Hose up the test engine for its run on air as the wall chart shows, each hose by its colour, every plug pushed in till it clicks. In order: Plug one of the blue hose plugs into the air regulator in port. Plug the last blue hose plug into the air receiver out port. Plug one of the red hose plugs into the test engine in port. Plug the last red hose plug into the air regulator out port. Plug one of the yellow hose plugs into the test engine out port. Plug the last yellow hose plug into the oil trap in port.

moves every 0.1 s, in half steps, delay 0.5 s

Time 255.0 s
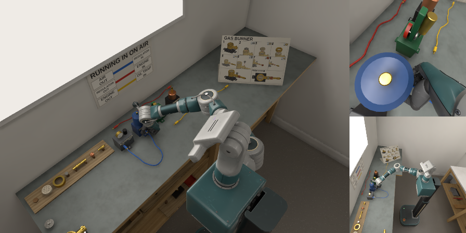C550 R450802470457589484565543563009t517530606i518562608m507545563r490543556l478542551e533722453

Rr500500502
R503494498r500500502l500500502
R512478500
R523460499502500499500
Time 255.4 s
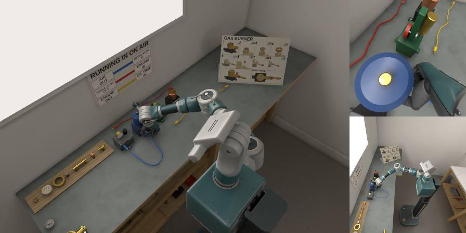C550 R450802470456589484565543563012t517528606i518566607m506544571r490541561l479539556e533722453

R535450492504496495500r500499501e529462515
R540450481506488491500e530462514
R536462475510482486500
R529476472513478480500
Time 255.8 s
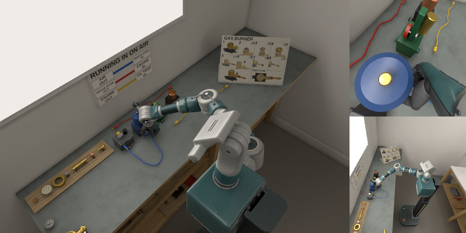C550 R450801470457589484565543563011t518528606i518566607m506543574r490541565l479539559e534721454

R523484469515476479500
R520484468515474479500
R523484469515474479500
R524484468515474479500
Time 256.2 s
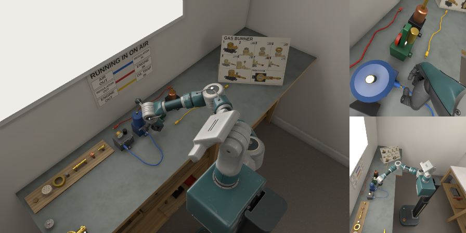C550 R456793469460590485563540567011t518528606i518566607m507543574r490541566l479539560e539715457

R524486468515476479500
R523486469515476479500
R523486469516474478500
R523486469516474478500
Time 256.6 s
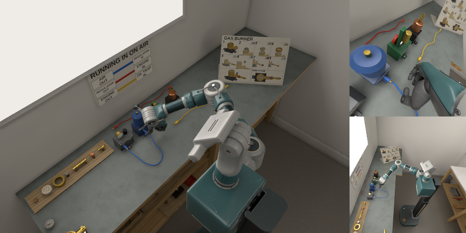C550 R463789463476596489555523580011t518528606i518566607m507543574r490540566l479539560e539711457

R524486468515476479500
R524486468515476479500
R523486469515476479500
R521488470513478480500
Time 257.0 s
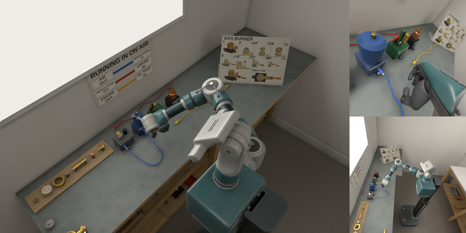C550 R469786457494600498539504592011t518528606i518566607m507543574r490540566l479539560e536707456

R519490474511482484500
R513492480507486488500
R507496488505492492500
hold
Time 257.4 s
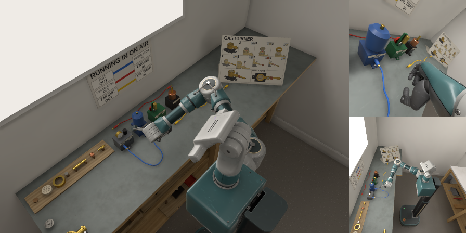C550 R475783451509599510521488597011t518528606i518566607m507543574r490540566l479539560e533704455

R501500497500500500500
hold
B500499501
B502494507
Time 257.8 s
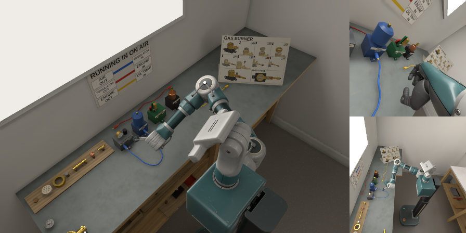C550 R479781447517597519507480598011t518528606i518566607m507543574r490540566l479539560e530702454

B504485518
B508474532
B511464543
B514457551
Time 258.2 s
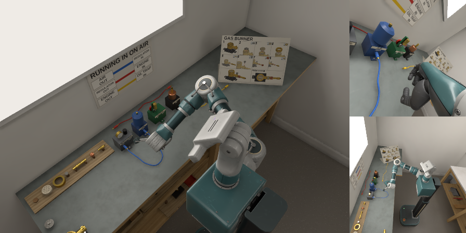C550 R479781447518597519506480598011t518528606i518566607m507543574r490540566l479539560e530702454

B515454556
B516453558
B515455556
B513459550
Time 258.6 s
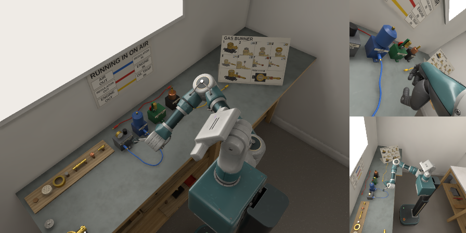C550 R475781449516597520500479598011t518528606i518566607m507543574r490540566l479539560e525702462

B511467541
B508476530
B504487517
hold
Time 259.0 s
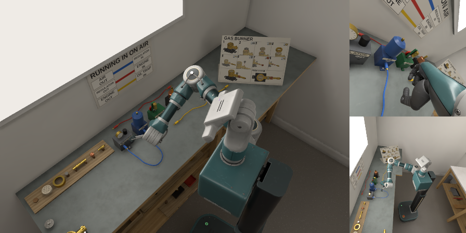C550 R466781456513597522484480597011t518528606i518566607m507543574r490540566l479539560e512702476

hold
hold
hold
hold
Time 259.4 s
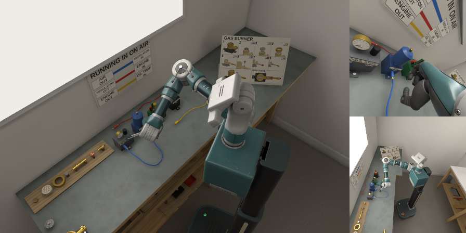C550 R458781459510597524473480594011t518528606i518566607m507543574r490540566l479539560e503702483

hold
hold
hold
Rt500499501i499501502
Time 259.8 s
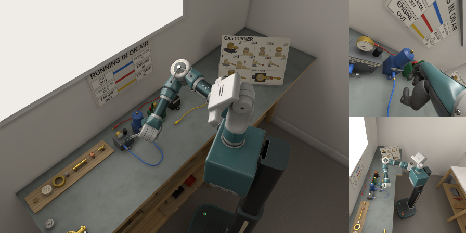C550 R458781458510597524473480594011t518528606i518566607m507543574r490540566l479539560e504702483

Rt500494508i498508510
Rt501481517i497522517
Rt500471517i498529514
Rt497468508i500528505
Rt498479500
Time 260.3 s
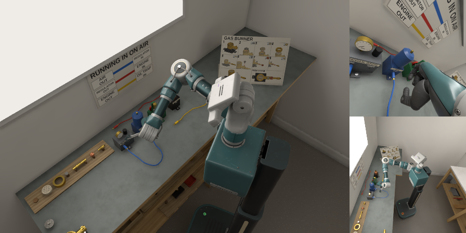C550 R458781459510597524473480594011t518528606i518566608m507543574r490540566l479539560e504702483

Rt498489498i501507499
hold
Ri500501500
R500484498t500509501i500497501
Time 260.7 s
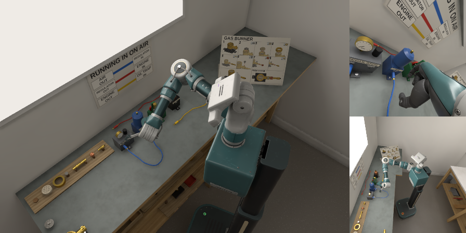C550 R458781459510597524473480594050t518504625i514594626m507543574r490540566l479539560e504702483

R496454499500498500500t500514501i500491501e507460503
R488426503498494500500t500515501i500489501e513432503
R479406509496492501500t500512500i500488500e524424507
R461412519494484499500t500506500i500490500
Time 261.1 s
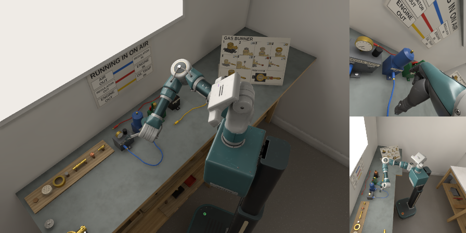C550 R458781459510597524473480594071t515488623i515604624m507543574r490540566l479539560e504702483

R433434532492474500500t500504500i500495500
R413462542488468501500t500504500e526492517
R406482546487464499500t500510500i500493500m500500499r500500499l500501499e521512518
R404496549487462499500t500502500i500497500m500501500r499500500l500501500e511518512
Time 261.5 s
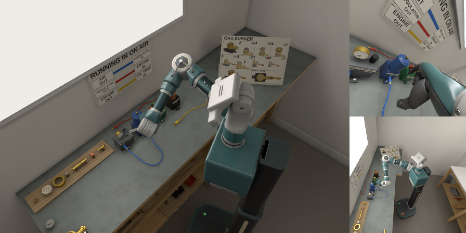C550 R455767460509597523470481593048t515504624i515592625m507543574r490540566l479539560e506691484

R406502548488462501500t500497500i499500500r500500501
R406510546486464503500m500500501r500500501l500500501
R409526543486466501500i500502500
R423554538490470500500
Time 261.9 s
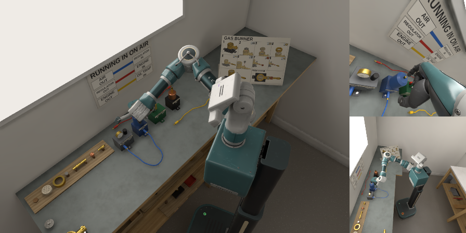C550 R438758468506598516450489586038t515511624i515585626m507543574r490540566l479539559e512687487

R444582525494478501500
R469602515497486503500
R485608506
R495602503498498502500
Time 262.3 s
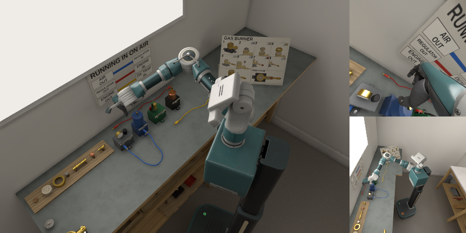C550 R418760478504600508429498570041t515508624i515585626m507544574r490540566l478539560e510692487

R496588499
R498572500
R498558500
R500540500
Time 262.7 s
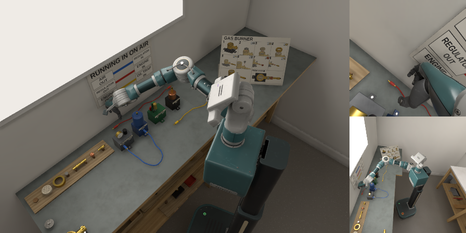C550 R409779482504600504421500562041t515508624i515585626m507543574r490540566l478539560e505703484

R502518498
hold
hold
hold
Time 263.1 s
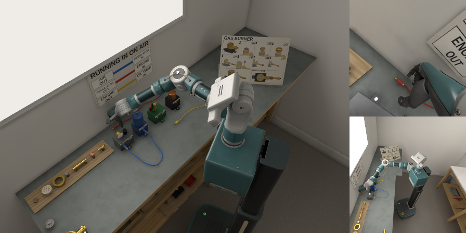C550 R408795483503600504421500561041t515508624i515585626m507543574r490540566l478539560e502712481

R502500498
hold
hold
hold
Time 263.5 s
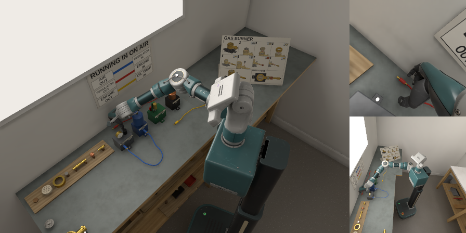C550 R408798483503600504421500562041t515508624i515585626m507543574r490540566l478539560e502714481

hold
hold
hold
R501496496
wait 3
R502502498
R502506498
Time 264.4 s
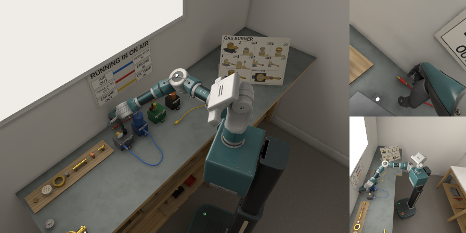C550 R408798483503600504421500562041t515508624i515585626m507543574r490540566l478539560e502714481

R503510497
R503510497
R502510498
R500510498502498500500
R502510498
R502510500500500500500
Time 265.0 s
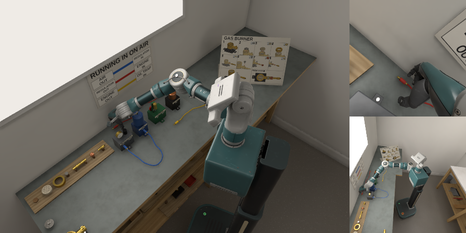C550 R408799483503600504421500562041t515508624i515585626m507543574r490540566l478539560e501715481

R502510500
R502510498
R501510496
R502510498
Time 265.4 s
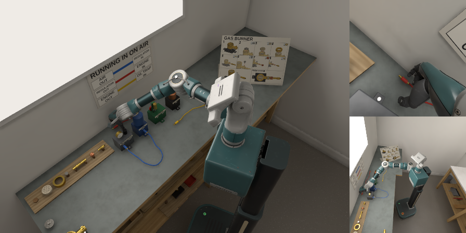C550 R408801483503600504421500561041t515508624i515585626m507543574r490540566l478539560e501716480

R502510498
R502498498
hold
R502498498
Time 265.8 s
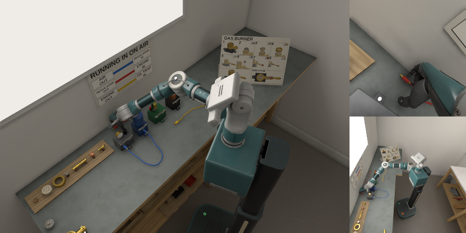C550 R408804483503600504421500561041t515508624i515585626m507543574r490540566l478539560e501718479

hold
hold
hold
hold
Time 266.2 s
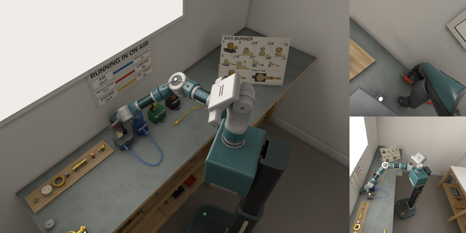C550 R408805483503600504421500561041t515508624i515585626m507543574r490540566l478539560e501718479

hold
Ri500499500
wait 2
Rt500506500i500495500
Rt500512500i500490500
Rt500511500i500488500
Rt500510500i500488500
R502498498t500509500i500487500
Rt500509500i500494500
Rt500505500i500494500
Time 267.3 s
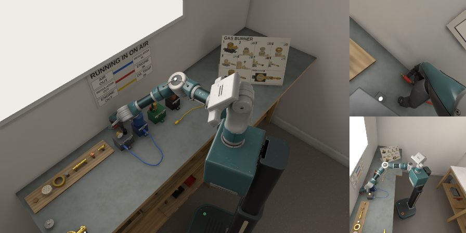C550 R408805483503600504421500561037t515511624i515583626m507543574r490540566l478539560e501718479

Rt500504500
Rt500502499i501495499
Rt501513496i502485495m500500498r500500498l501500498
Rt502521493i504478492m500500497r500500497l501500497
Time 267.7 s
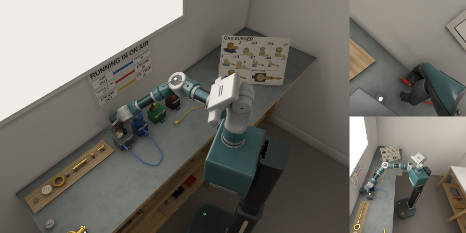C550 R408804483503600504421500561016t515524624i515568626m507543574r490540566l478539560e501718479

Rm500500497r500500497
Rt501514495i502487495m500500497r500500497l501500497
Rt500511496i500490496m500500497r500500497
Rt500507498i500494498m500500497r500500497l500500498
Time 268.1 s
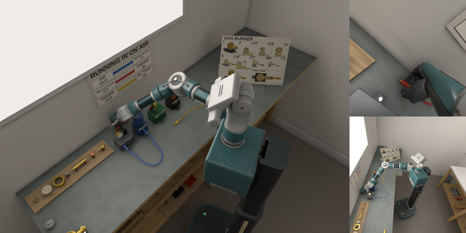C550 R408804483503600504421500561008t516530624i516563625m507543574r490540566l478539560e501718479

Rt500503499i500497499m500500497r500500497l500500498
R503500497i500498500m500500497l500500498
R503502497t501502500i500498500m500500497r500501497l500501498
Rt501503500m500500497l500501498
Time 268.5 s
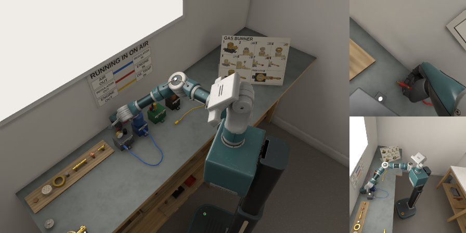C550 R408804483503600504421500561000t516535623i517556623m507543570r490540562l479539556e501718479

Rm500501498
R502504498r499502500l500501499
Rl500501500
Rm500500501
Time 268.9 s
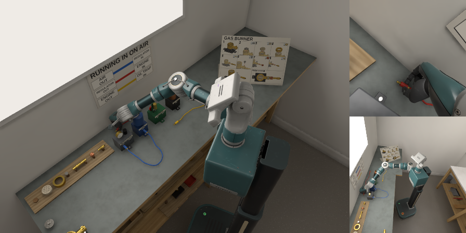C550 R408804483503600504421500561001t515535623i516557624m507544566r490540559l479540554e501718479

Rl500500501
Rr500500501
Rt500503499m500500501
R501502494
